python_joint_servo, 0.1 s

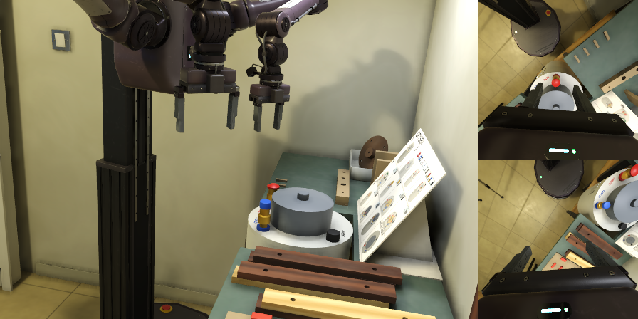R joints 162 66 -146 140 -81 25 -172, 323 -280 1158, 0 -1 -100, 58 82 -1, 110. L joints 112 36 -109 137 -73 7 159, 308 110 1073, 0 0 -100, 50 86 0, 60. Torso joints 848. Base. Camera 833 -1193 1430, -40 86 -31, 90 44 6
right.servo_j([2.824, 1.150, -2.550, 2.436, -1.412, 0.430, -3.009])
right.gripper.move(0.110)
left.servo_j([1.950, 0.627, -1.910, 2.392, -1.275, 0.126, 2.776])
left.gripper.move(0.060)
torso.move(0.848)
base.move(0.000, 0.000, 0.000)

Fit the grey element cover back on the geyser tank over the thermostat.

right.servo_j([2.823, 1.150, -2.550, 2.435, -1.411, 0.430, -3.009])
left.servo_j([1.949, 0.633, -1.912, 2.395, -1.275, 0.124, 2.772])
